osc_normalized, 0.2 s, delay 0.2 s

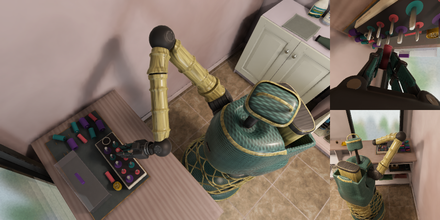R 668 -51 176, 81 -27 -52, 35 93 6, 22. Base. Camera 571 294 1212, -14 -45 -88, -97 25 3

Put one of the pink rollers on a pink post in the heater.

[-0.026, 0.007, -0.047, -0.023, -0.018, 0.018, 0.78, 0.000, 0.000, 0.000]
